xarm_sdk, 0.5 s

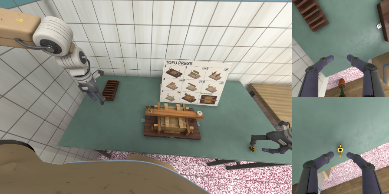R 345 -495 50, 0 0 -100, -35 -94 0, 33, tips 0 -25 146, 0 24 147. L 331 330 177, 0 0 -100, -26 -97 0, 33, tips 0 25 146, 0 -25 146. Base. Head 14 52. Camera 93 18 595, 60 15 -79, 25 -97 0
right.set_servo_cartesian([344.5, -494.9, 49.7, -179.9, 0.1, -20.6])
right.set_gripper_position(221)
right.move_thumb(0.0, -25.2, 145.8)
right.move_index(0.0, 24.2, 146.6)
left.set_servo_cartesian([330.7, 329.8, 177.0, 180.0, 0.3, -15.0])
left.set_gripper_position(223)
left.move_thumb(0.0, 25.1, 146.0)
left.move_index(0.0, -24.6, 146.4)
base.move(0.0, 0.0, 0.0)
head.move(14.2, 51.6)

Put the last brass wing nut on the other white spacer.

right.set_servo_cartesian([344.5, -494.3, 39.0, -180.2, -0.2, -20.6])
right.move_thumb(0.0, -25.4, 145.9)
right.move_index(0.0, 24.5, 146.7)
left.set_servo_cartesian([330.6, 329.5, 176.9, 180.0, 0.2, -15.1])
left.move_index(0.0, -24.1, 146.4)
